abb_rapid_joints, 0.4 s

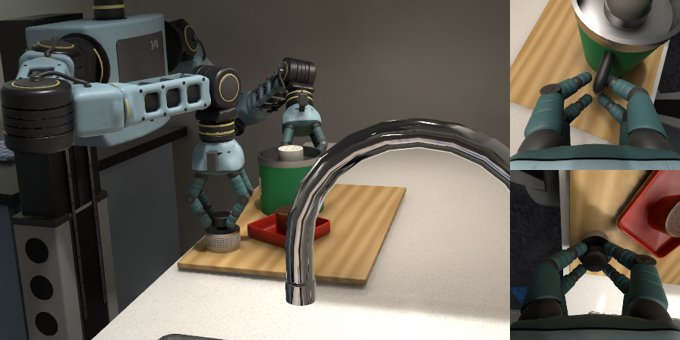R joints 80 67 -85 134 -95 90 -123, 350 -213 72, 0 0 -100, 99 16 0, 21, tips 18 -18 131, 19 19 131, -19 19 131, -19 -21 131. L joints 12 42 -17 130 -111 81 -114, 412 111 76, 22 -60 -76, -94 -35 0, 8, tips 18 12 131, 19 -12 131, -19 -12 131, -19 12 131. Torso joints 738. Camera 790 -1295 473, -32 91 -27, 95 32 -4
T_ROB_R: MoveAbsJ [80.2,67.4,-84.7,133.8,-95.4,90.2,-123.2], vmax, fine, tool0;
T_ROB_R: g_MoveTo 20.8;
T_ROB_R: Set_thumb [18.4,-18.2,130.9];
T_ROB_R: Set_index [18.6,18.8,130.9];
T_ROB_R: Set_middle [-18.6,18.8,131.1];
T_ROB_R: Set_ring [-18.6,-21.1,130.7];
T_ROB_L: MoveAbsJ [12.1,42.5,-16.9,129.6,-111.2,81.3,-114.4], vmax, fine, tool0;
T_ROB_L: g_MoveTo 7.6;
T_ROB_L: Set_thumb [18.2,11.9,130.7];
T_ROB_L: Set_index [18.6,-11.9,131.1];
T_ROB_L: Set_middle [-18.6,-11.6,130.9];
T_ROB_L: Set_ring [-18.6,12.0,130.7];
Set_torso [737.7];

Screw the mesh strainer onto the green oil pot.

T_ROB_R: MoveAbsJ [80.1,67.4,-84.7,133.8,-95.5,90.1,-123.3], vmax, fine, tool0;
T_ROB_R: g_MoveTo 13.5;
T_ROB_R: Set_thumb [18.4,-16.8,130.5];
T_ROB_R: Set_index [18.6,11.7,130.1];
T_ROB_R: Set_middle [-18.6,14.1,129.9];
T_ROB_R: Set_ring [-18.6,-14.6,130.8];
T_ROB_L: g_MoveTo 7.4;
T_ROB_L: Set_thumb [18.2,11.8,130.6];
T_ROB_L: Set_index [18.6,-12.1,131.0];
T_ROB_L: Set_middle [-18.6,-12.2,130.8];
T_ROB_L: Set_ring [-18.6,11.3,130.9];
